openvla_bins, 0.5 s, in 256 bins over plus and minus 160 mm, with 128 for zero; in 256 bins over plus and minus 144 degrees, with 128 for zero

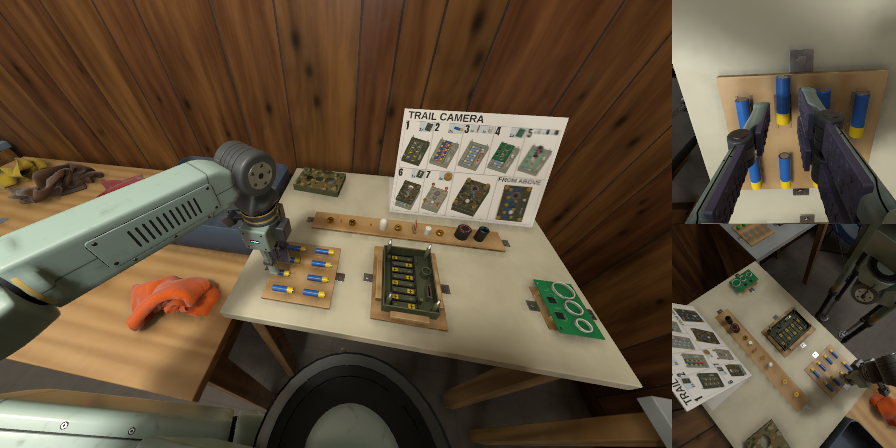R -137 87 518, 0 70 71, 21 -70 69, 24. Base. Camera 489, 0 -70 -71

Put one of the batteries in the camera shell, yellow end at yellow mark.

129 133 133 128 128 128 50 128 128 128
